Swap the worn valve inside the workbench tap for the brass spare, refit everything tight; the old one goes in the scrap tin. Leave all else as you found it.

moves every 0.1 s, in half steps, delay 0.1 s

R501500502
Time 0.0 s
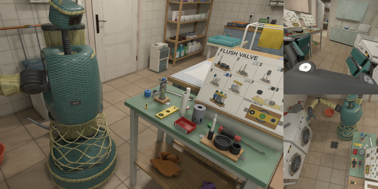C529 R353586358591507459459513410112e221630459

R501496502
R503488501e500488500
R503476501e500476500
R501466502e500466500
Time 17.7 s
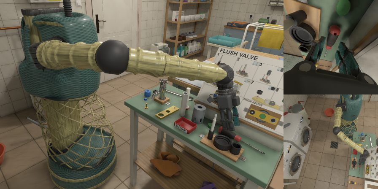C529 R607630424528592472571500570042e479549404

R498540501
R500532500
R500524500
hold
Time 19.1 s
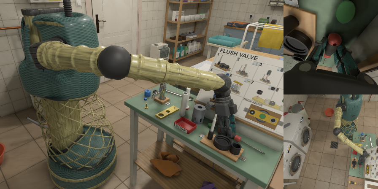C529 R606638424527592472571500570032e480554404

R502448504500504500500
R506412512501524497500
R508392528503546492500
R502388542502566487500
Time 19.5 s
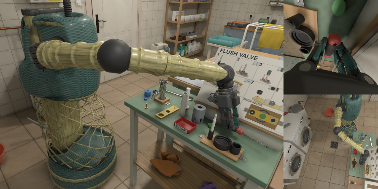C529 R607628424526592471576499565032e480548405

R489396548503578485500
R478414550501584481500e514450544
R473432548499588476500
R468452539495590473500
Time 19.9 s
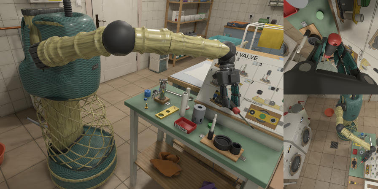C529 R604605435517590460599485507032e483536415

R465464532494590471500
R462472522492588468500
R461474516489586465500
R456470511485584463500
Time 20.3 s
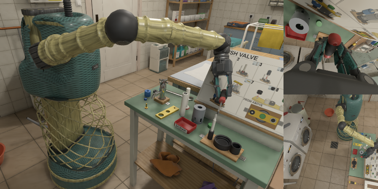C529 R597597441507585448577462448032e485528422

R452466512484584461500
R448462513482582457500
R446460517480580457500
R442454523476578454500e486434543
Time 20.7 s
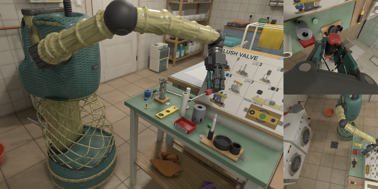C529 R586590444497578437520439423032e484521426

R437450531474576450500e481406571
R430446543471574449500e474390597
R427444554471572448500e473402600
R427444567469568444500
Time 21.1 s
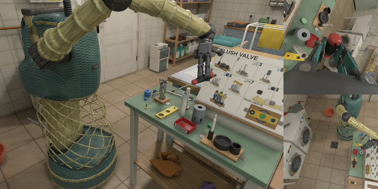C529 R572579451487568428455431443032e479502440

R424448576466566443500
R426450588465560446500
R430454600466554448500
R432462608467548450500
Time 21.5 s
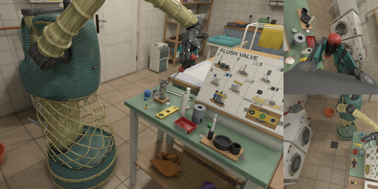C529 R556569469479557420413452489032e474487458

R434470607468544451500
R436480608472538456500
R445490606476532463500
R456504584482522473500e501500563
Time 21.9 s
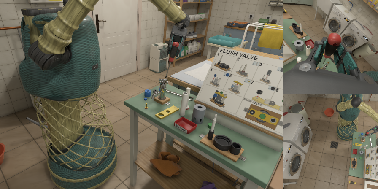C529 R542563491473548416404486523032e469478481

R471516556486516482500e516514519
R485514524493510490500e515514499
R497506506498504496500
hold
